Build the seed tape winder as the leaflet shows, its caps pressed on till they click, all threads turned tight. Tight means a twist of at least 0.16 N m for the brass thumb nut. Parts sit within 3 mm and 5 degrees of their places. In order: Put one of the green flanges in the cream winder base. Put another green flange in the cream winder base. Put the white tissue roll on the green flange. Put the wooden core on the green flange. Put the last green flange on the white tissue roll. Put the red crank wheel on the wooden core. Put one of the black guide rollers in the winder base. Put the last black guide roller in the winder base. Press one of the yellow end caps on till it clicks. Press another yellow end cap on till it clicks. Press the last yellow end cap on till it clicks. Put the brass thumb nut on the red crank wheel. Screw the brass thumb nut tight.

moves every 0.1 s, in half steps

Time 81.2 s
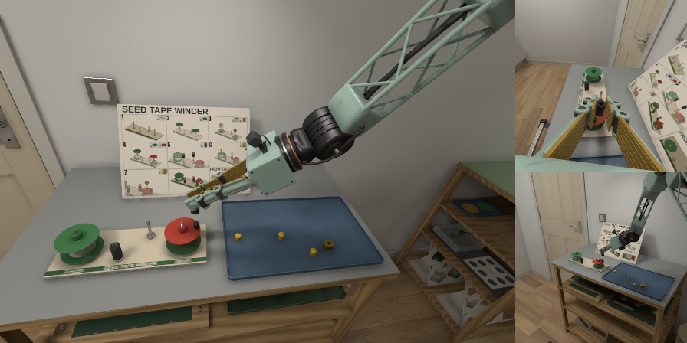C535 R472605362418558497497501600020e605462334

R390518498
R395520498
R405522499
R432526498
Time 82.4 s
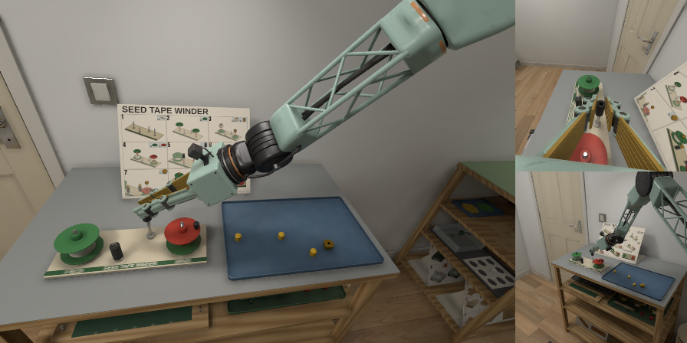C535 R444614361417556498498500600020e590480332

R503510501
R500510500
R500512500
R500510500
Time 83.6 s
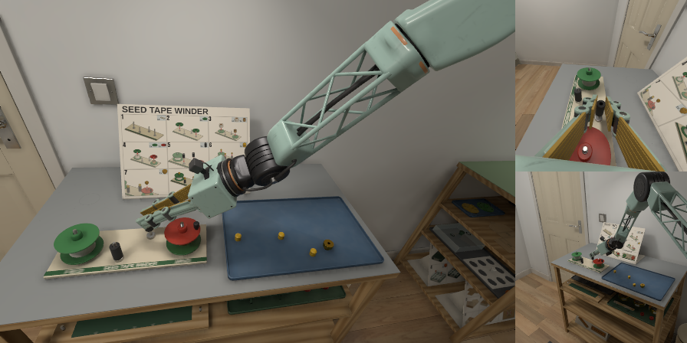C535 R444624361417556498498500600020e587486333

R500536500
R500526500500500500514
R500512500
hold
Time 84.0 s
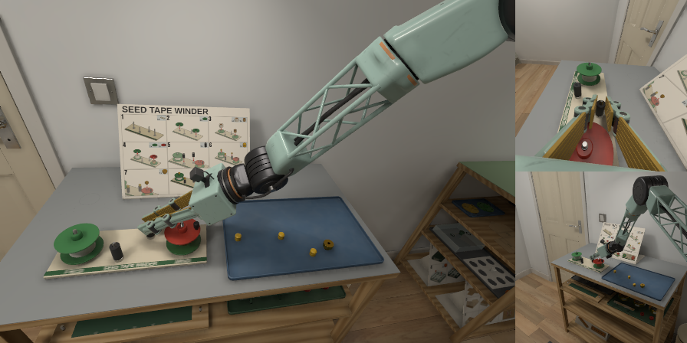C535 R444628361417556498497500600024e584490334

hold
hold
hold
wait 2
R515484502
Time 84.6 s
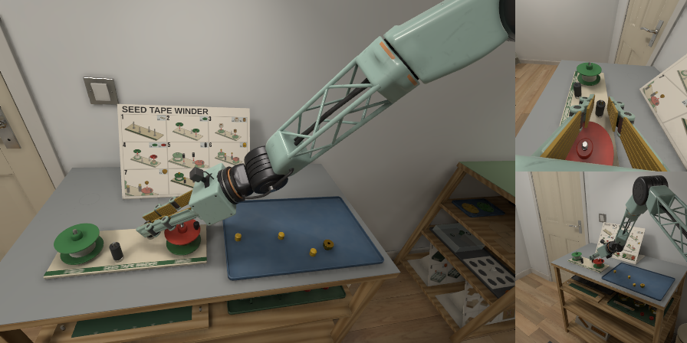C535 R444628361417556498498500600034e584490334

R534464502500500500504
R559444503
R576440504
R590438507500498500500
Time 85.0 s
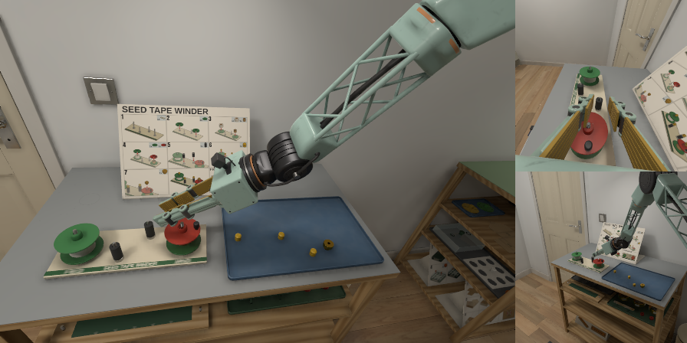C535 R458616362417555499498499600038e593478334

R596442506
R601458507499496498500
R606470507
R609486507497494499500
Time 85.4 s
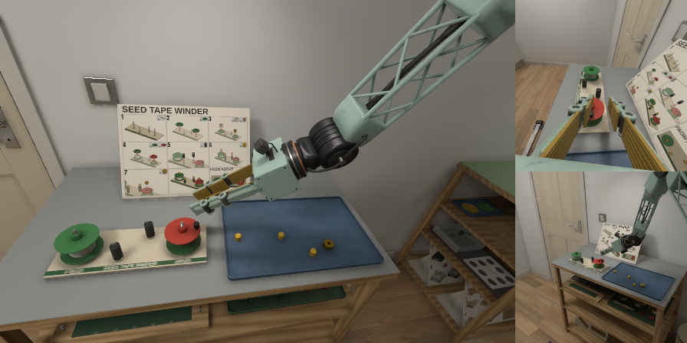C535 R480607364416555499498499600038e606462336

R610494506
R611502508
R612504505
R611512508499494498500
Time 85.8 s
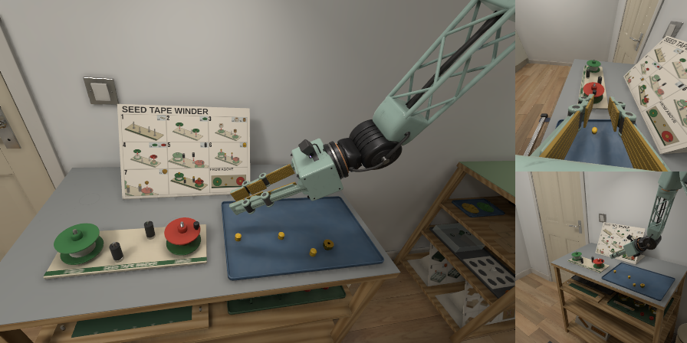C535 R505607366416554497496499600038e617455341

R611518508
R609534507
R603544506497496499500
R594554507
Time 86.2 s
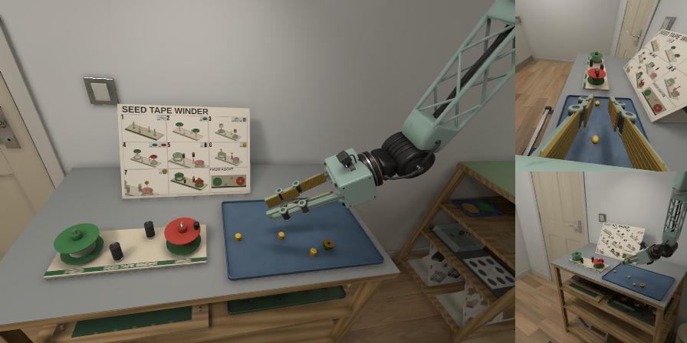C535 R528614368416554496495499600038e624454351

R587556507497496499500
R563550503
R539538502
R516524499
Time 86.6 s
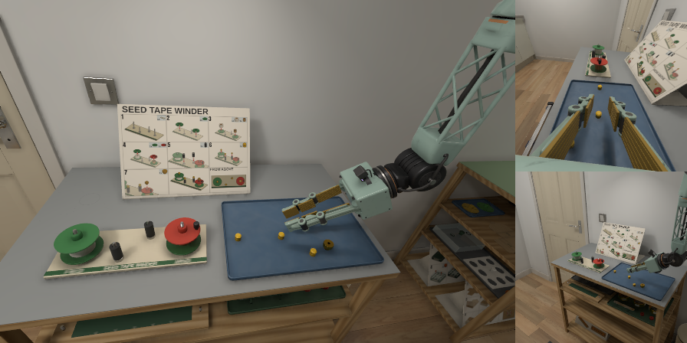C535 R540623369416553495494500600038e624461361

R507508500499498498500
R502502499
hold
R497504499
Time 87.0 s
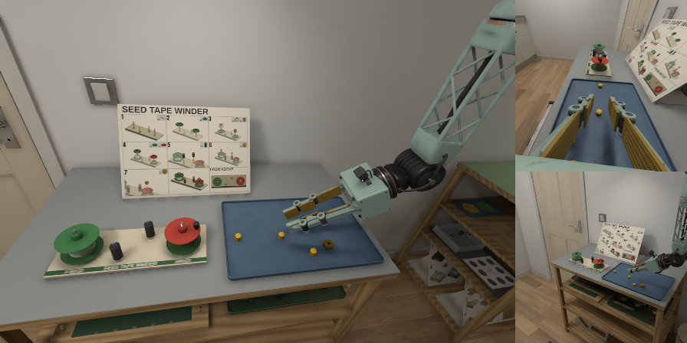C535 R540624369416554494493500600038e625461362

R492516498
R486532500
R481544500
R486546500
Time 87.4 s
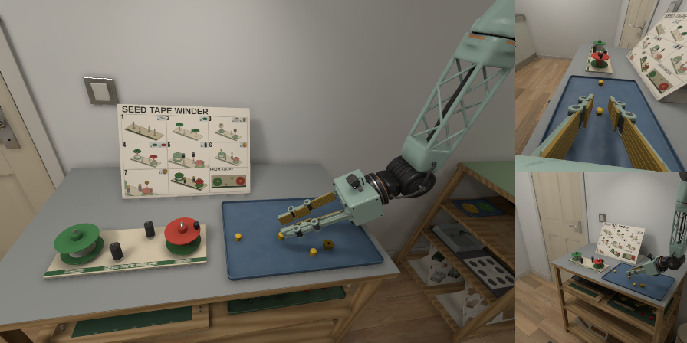C535 R537631369416554493492500600038e620467364

R492540498
R498528501
R501514502
hold
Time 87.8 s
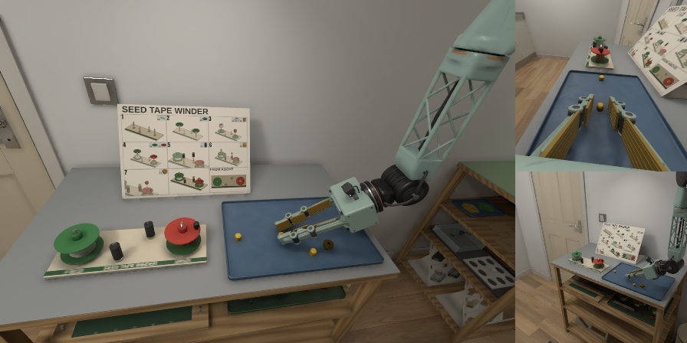C535 R536636369416554494493500600038e616473366

hold
R500500500500500500462
hold
hold
hold
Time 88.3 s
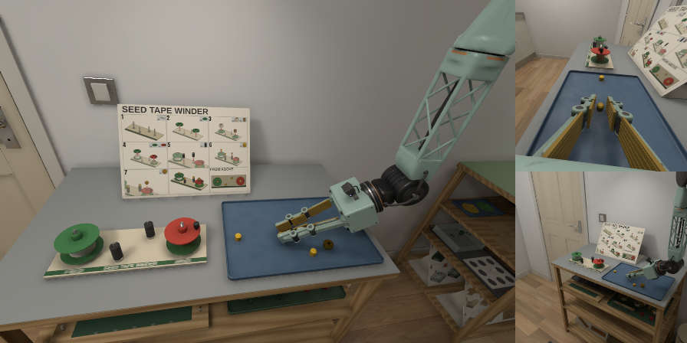C535 R536636369416554494493500600021e616473366

hold
hold
hold
hold
R489482497
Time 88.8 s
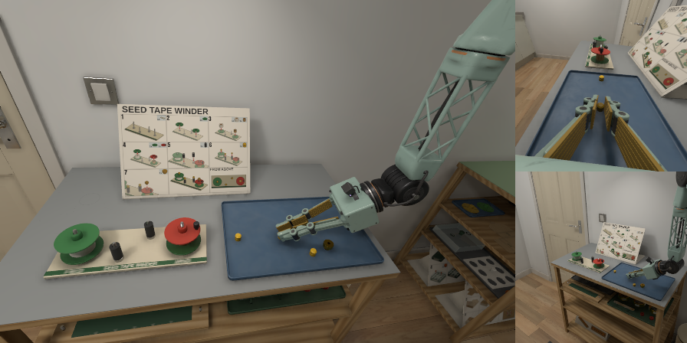C535 R536636369416553494493500600017e616473366

R475466494
R447456491502498499500
R420458486502496499500
R405458484
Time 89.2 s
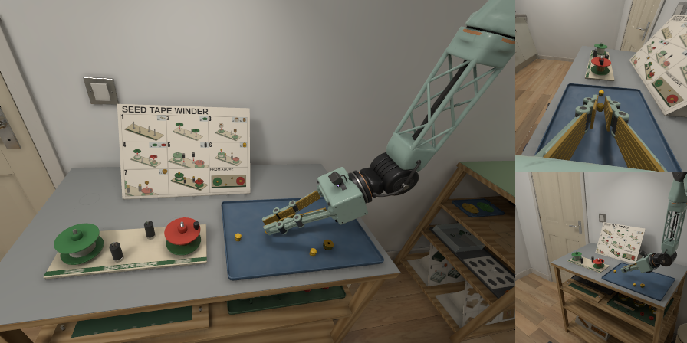C535 R522627366416554492490500600017e616467359

R402456484500498500500
R402456484500498500500
R401458482501498502500
R401456482501498502500
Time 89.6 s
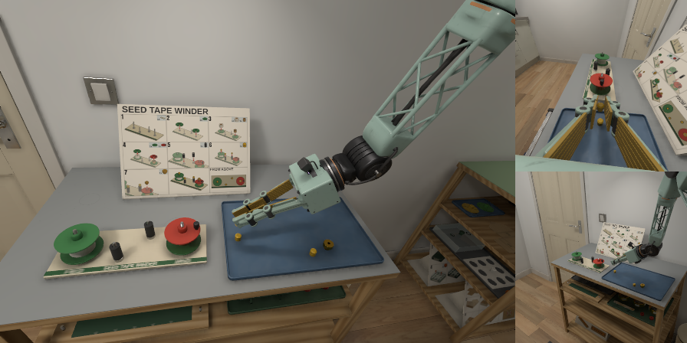C535 R501618363417554489488501599017e612463348

R402458484501498502500
R401458485501498502500
R399460483502498503500
R398468481501498502500
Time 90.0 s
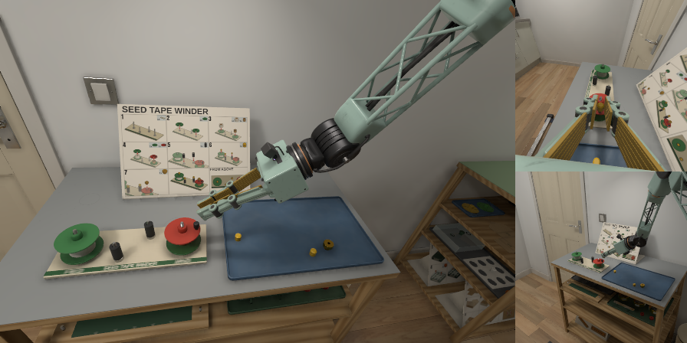C535 R479609359417555487485500599017e607463340

R397474482
R395486483501498502500
R394496482500498504500
R394502482500498504500
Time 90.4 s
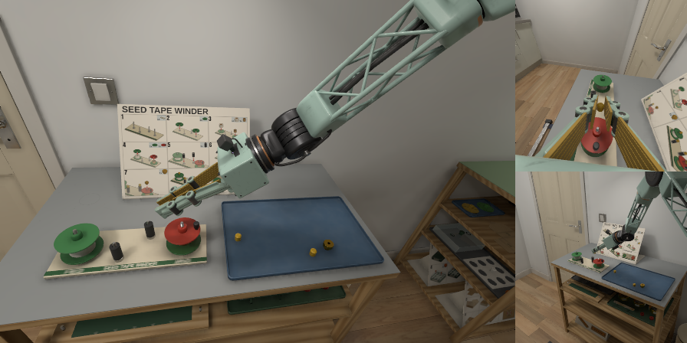C535 R456607355418555485482501598017e599470336

R393504480500498504500
R392506483500498504500
R392508483500498504500
R391508481500498504500
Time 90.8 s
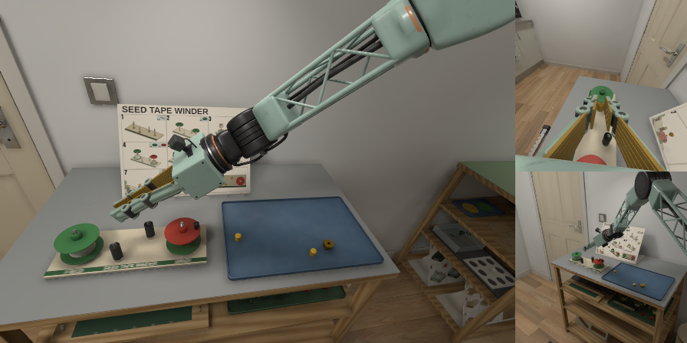C535 R433608351419556482479501598017e588484333

R394508482
R397508482502500506500
R405510484502498506500
R431518489
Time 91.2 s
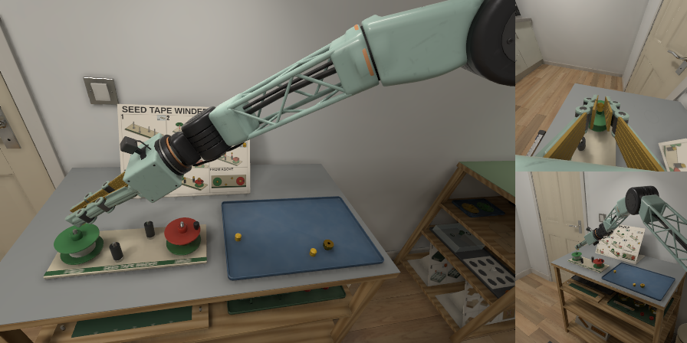C535 R412610348420556480476500597017e578501330

R461524491
R483516496
R496510500
hold
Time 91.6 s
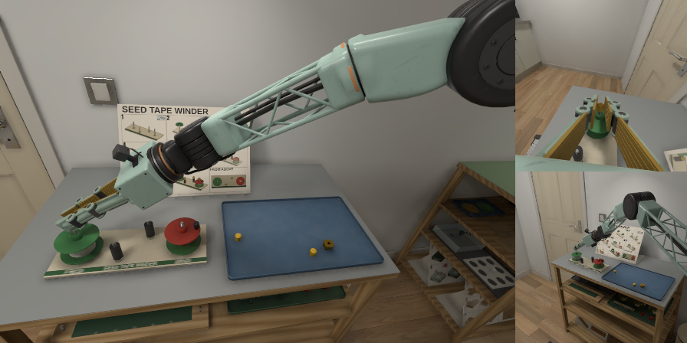C535 R409612347418554481477500597017e575507330

hold
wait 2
R500504500
R500508500
R500510500
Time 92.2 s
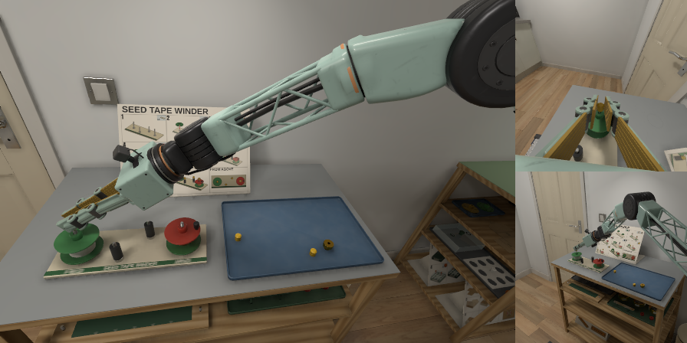C535 R409613347418554481477500597017e574507330

R500510500498500501500
R500510500
R500510500
R500510500
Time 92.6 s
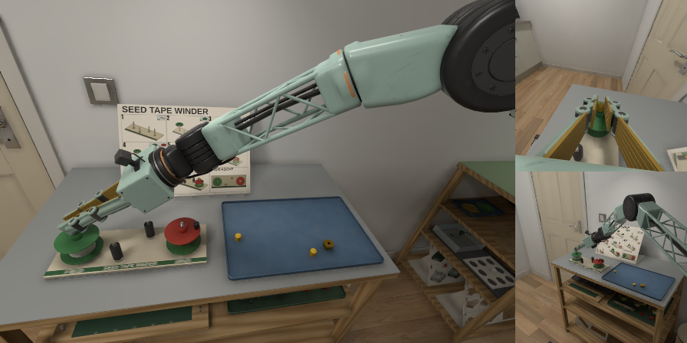C535 R409615347418553480477500597017e574509330

R500512500
R499514498
R500512500
R500514500
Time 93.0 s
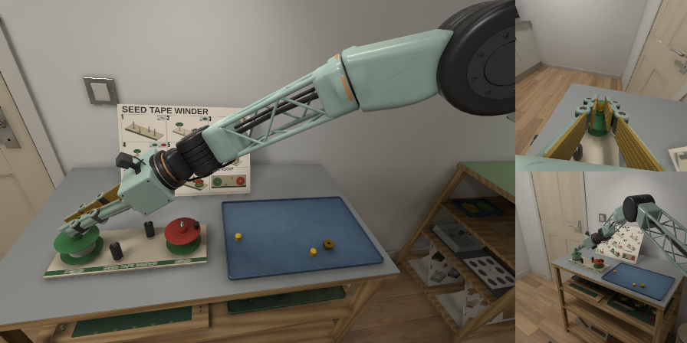C535 R409617347418553481477500597017e574510330

R500518500
hold
R499512498
R499510498
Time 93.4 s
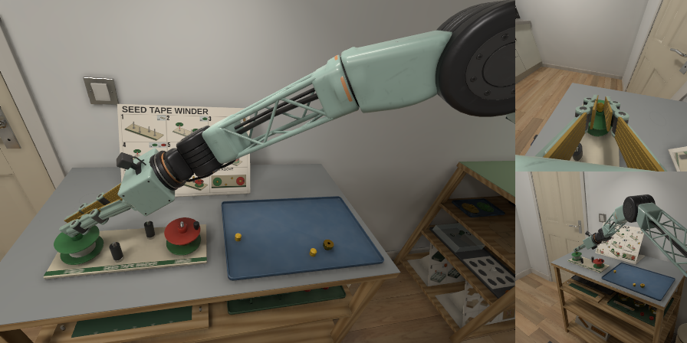C535 R409617347418554480477500597017e573510331

R499506498
R499502498
R499498498
R499498498501500502513
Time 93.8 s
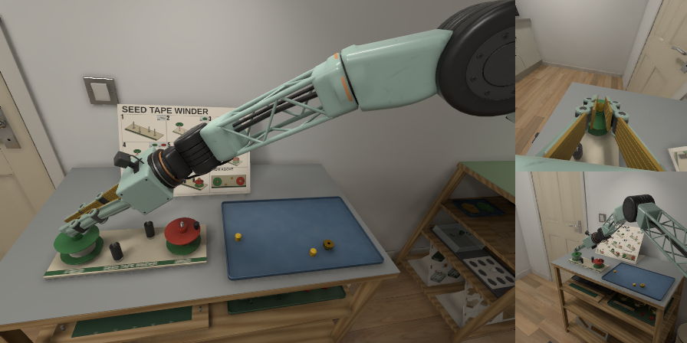C535 R409617347419555481477500597017e573510330

hold
hold
hold
hold
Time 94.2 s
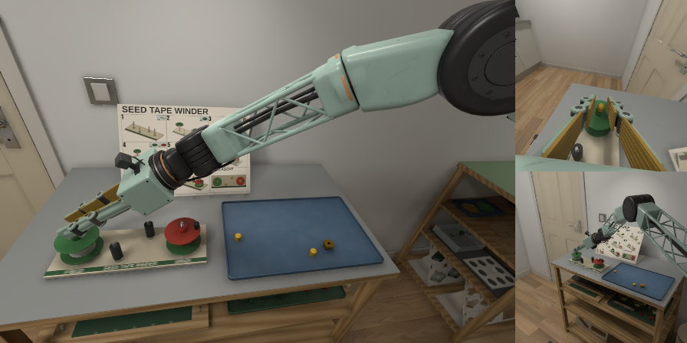C535 R409617347418553481477500597030e573510330

hold
R519488504
R540476508500500500508
R570470513500502500500
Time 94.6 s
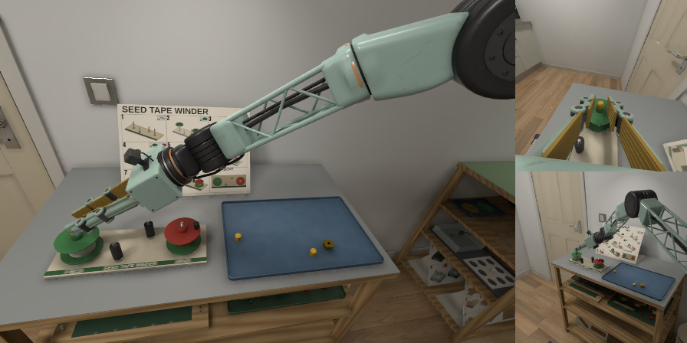C535 R415613348417553481478500597035e576505331

R591480516
R605484517499502498500
R609488519498502497500
R609494516500500496500
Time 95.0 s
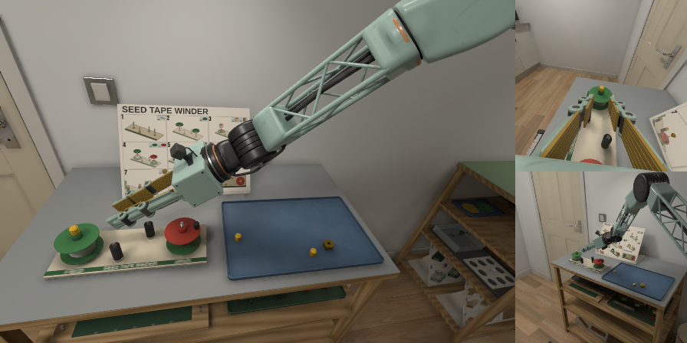C535 R437610353416552484481499598038e586487333

R611496518500500496500
R609498516
R609502516498500497500
R609504519
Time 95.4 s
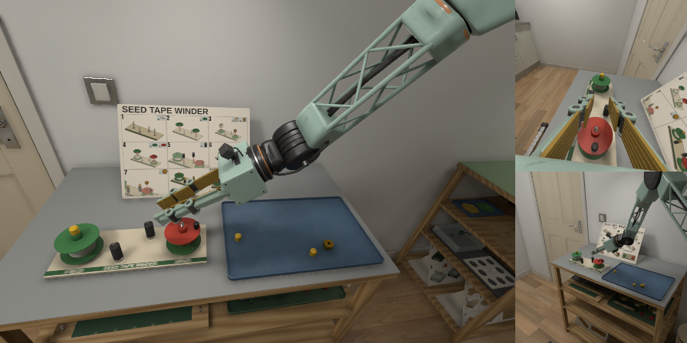C535 R461610357416552486484499599038e596474337

R608504517500500496500
R609508519498500494500
R608514514498500497500
R606526518498500497500
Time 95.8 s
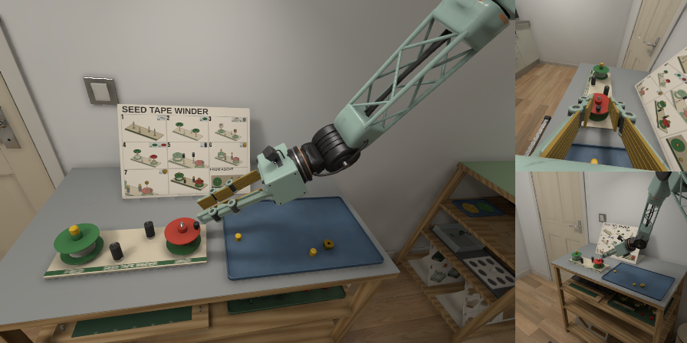C535 R485612361416552488486499599038e606465342

R602536516498500497500
R596542517498500497500
R588544516499500498500
R564540512499500498500
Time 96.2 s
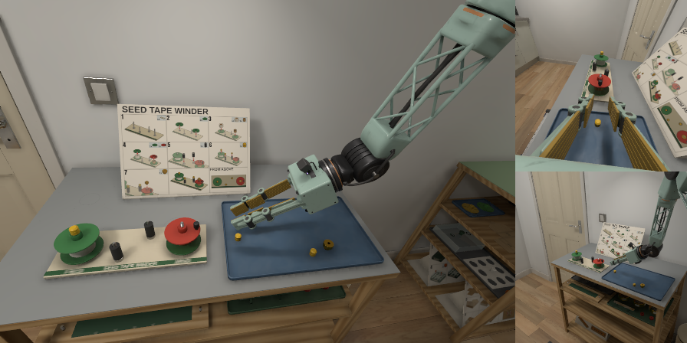C535 R505620365416553490488499599038e611465349

R539534506
R517520501
R504506500
hold
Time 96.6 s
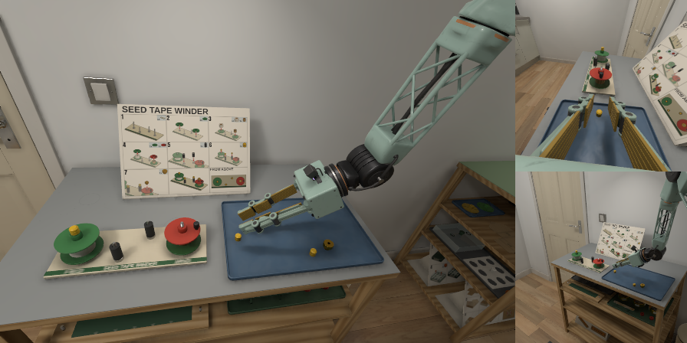C535 R508624365416553489487500599038e611467353

hold
R492516498
R485534498
R483546499
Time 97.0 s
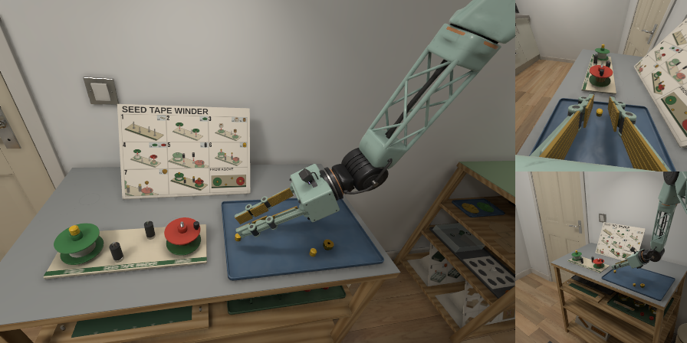C535 R506629365416554489487500599038e609470353

R487546499
R493538500500502500500
R497528499
R502512499
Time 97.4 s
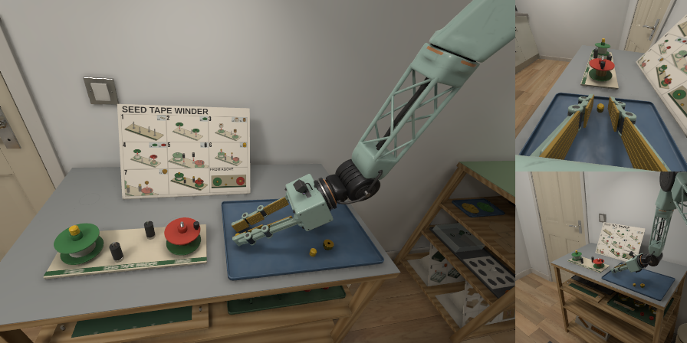C535 R504636365416553489487500599038e604477355

hold
hold
R500500500500500500462
hold
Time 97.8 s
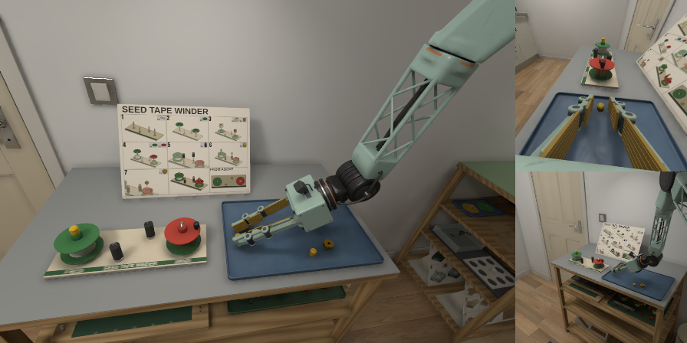C535 R505636365416553489488500599037e604477355

hold
hold
hold
hold
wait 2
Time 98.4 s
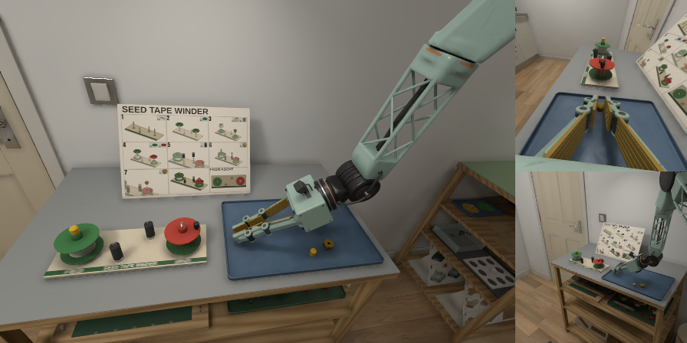C535 R505636365416553489488500599016e604478355

R492480498
R481460496
R458440486501498497500
R436430481502496499500
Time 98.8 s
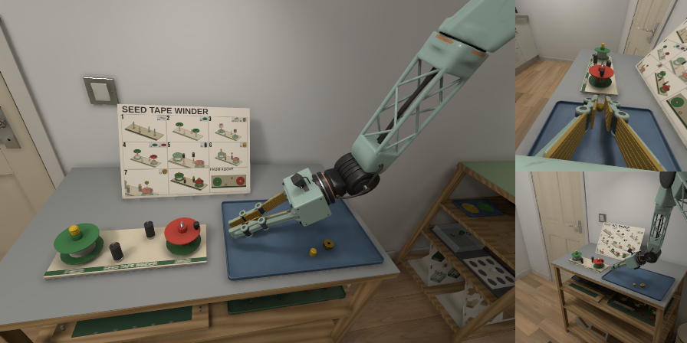C535 R500628364416553489487500599016e606472351

R423426475502496499500
R421424476500498500500
R419424476500498500500
R417426477501498502500
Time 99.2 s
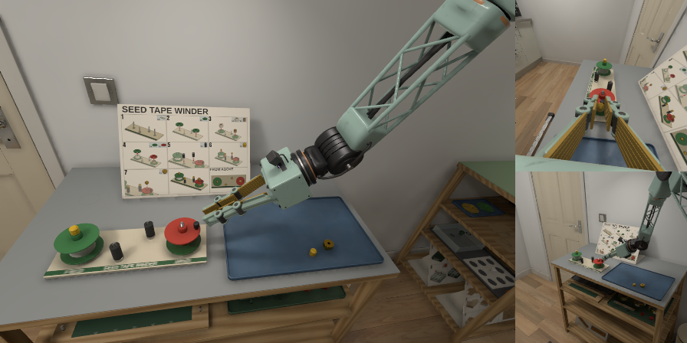C535 R483612358417555486484500599016e606465341

R413438474499496503500
R406454472
R398484470500496504500
R395508469
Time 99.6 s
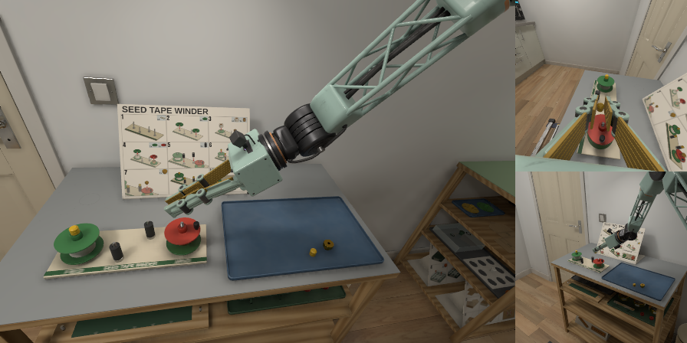C535 R463603352418555483480501598017e601466334

R398528470500498504500
R400536469500498504500
R404544471500498504500
R413544474500498504500
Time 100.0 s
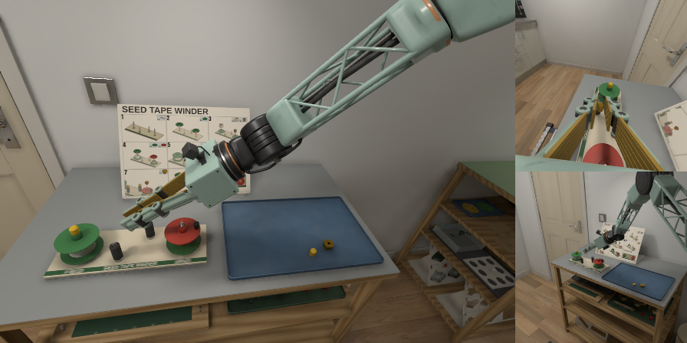C535 R441610346419555481477501597017e589481331

R439540482
R469536489
R491522496
R497510499
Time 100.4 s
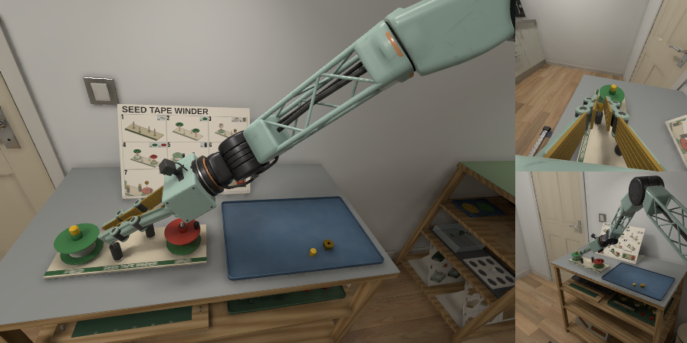C535 R432617343418554481477500597017e583490330

hold
hold
hold
hold
R500504500
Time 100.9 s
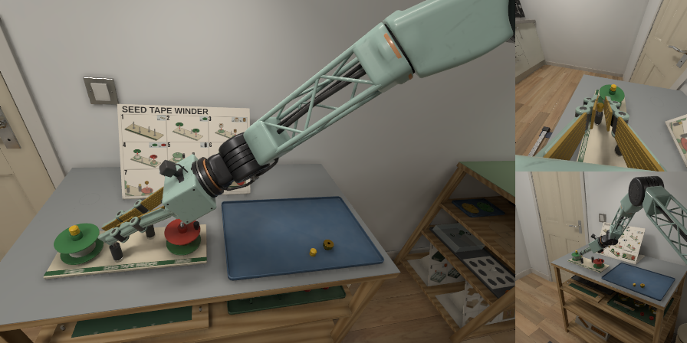C535 R432617343418554481477500597017e582491330

R501508502
R501510502
R500510500
R500510500
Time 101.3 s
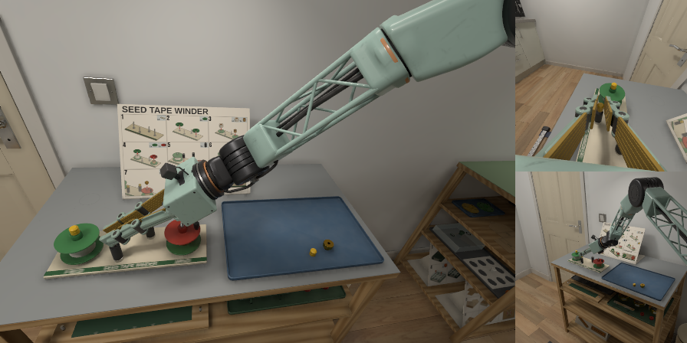C535 R432619343418554481477500597017e582492330

R500512500
R500510500
R500510500
R500510500
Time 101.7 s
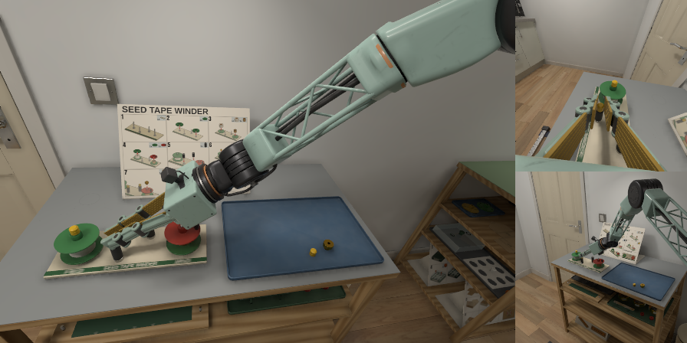C535 R432621343418554481477500597017e581493330

R500510500
R500514500
R500518500
hold
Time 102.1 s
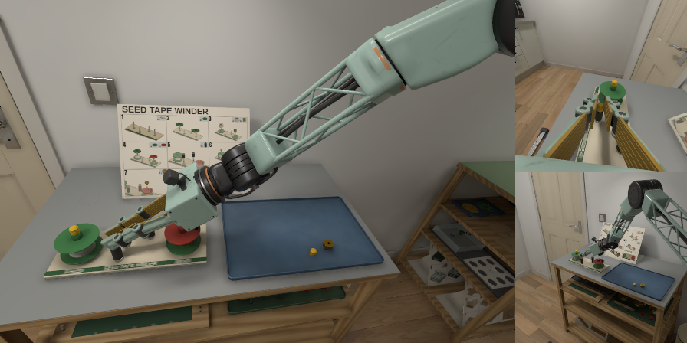C535 R432621343417552481477500597016e581494330

R500512500
R500510500
R500506500
R500502500
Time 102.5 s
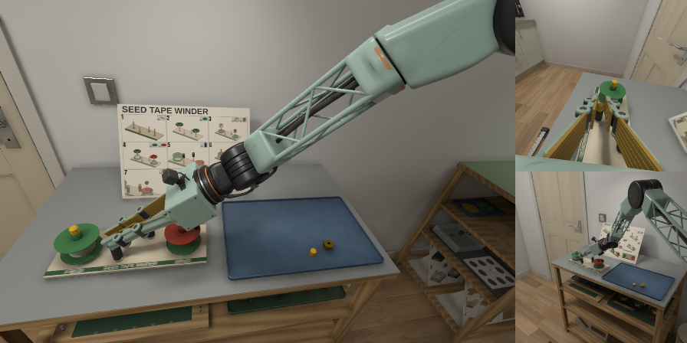C535 R432621343418554481477500597016e581494330

R500498500
R500498500499500503513
R500496500
hold
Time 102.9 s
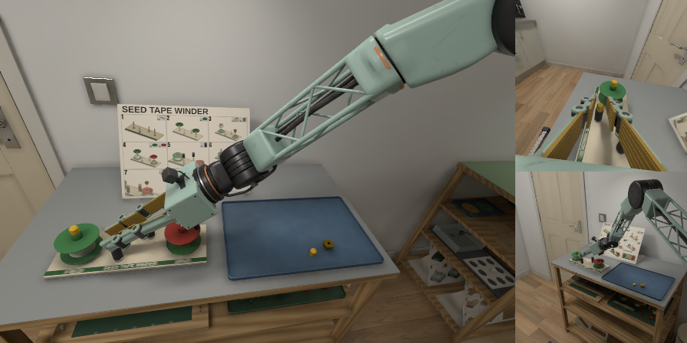C535 R432621343418553480477501597030e581494331

R500498500502500499500
hold
hold
R515488502
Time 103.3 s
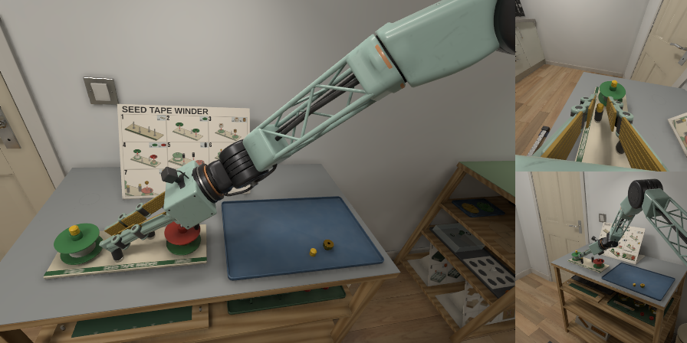C535 R432621343418554481477500597030e581494330

R535476504500500500508
R564468507
R584474509499498498500
R598474509
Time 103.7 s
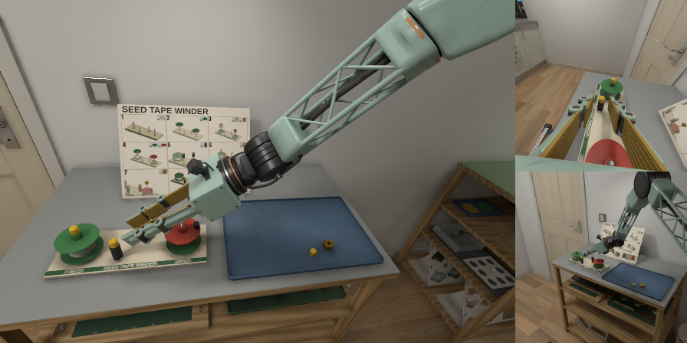C535 R447614345417553481478500597038e588483332

R602474509500496496500
R602480509
R603484510
R605490509
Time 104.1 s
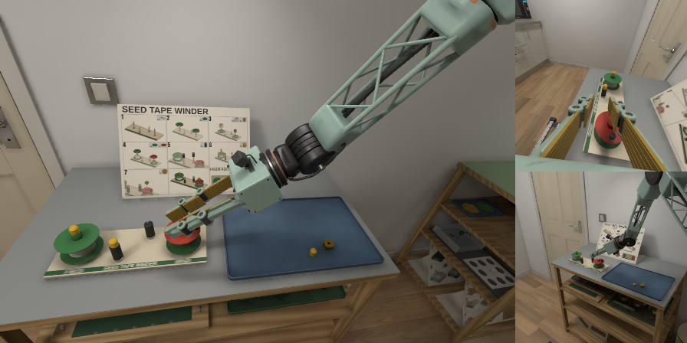C535 R469610348418553481477499597038e599469334

R607494508498494497500
R606500507
R605504509
R605502509498496494500
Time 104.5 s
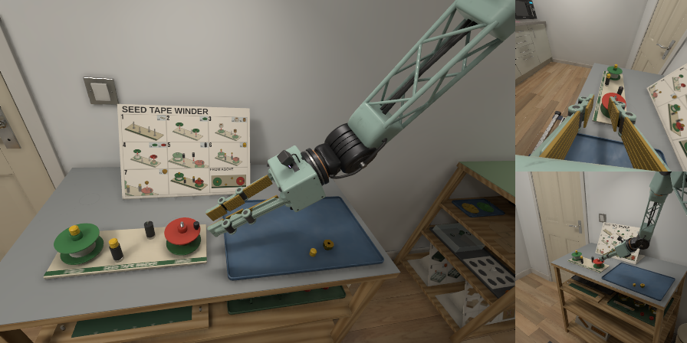C535 R493609350418554481476499597038e609460339

R605502509
R607502508
R605504509498494497500
R605506509
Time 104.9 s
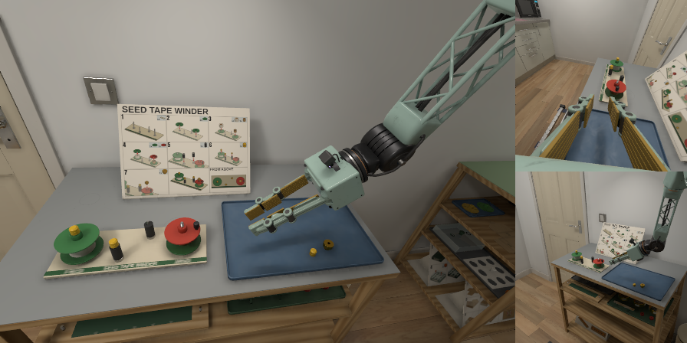C535 R515609352419555480475499597038e620454344

R605512509
R604518508500496496500
R602524509
R602532509498496497500
